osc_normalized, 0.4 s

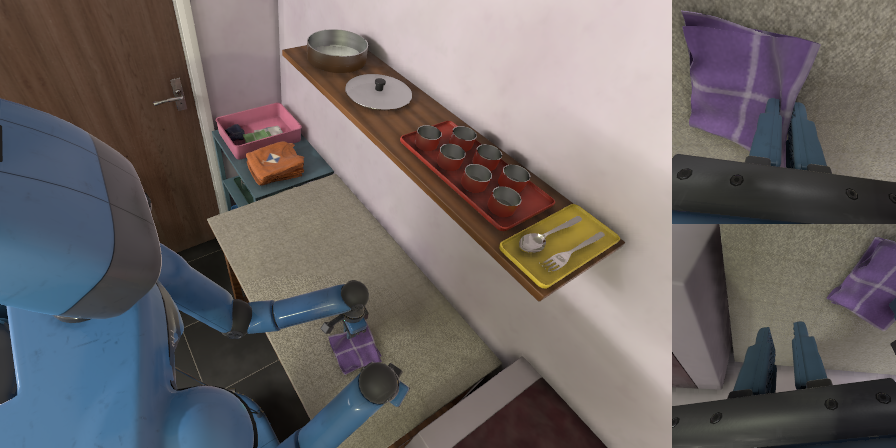R 485 -204 173, 41 7 -91, -33 94 -7, 20. L 525 11 49, 5 0 -100, 16 99 1, 12. Base. Camera 127 -370 1147, 41 52 -75, 83 -55 7

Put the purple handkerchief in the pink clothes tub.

[0.000, 0.000, 0.000, 0.000, 0.000, 0.000, 0.56, -0.003, -0.061, 0.162, 0.005, -0.065, 0.001, 0.87, 0.000, 0.000, 0.000]
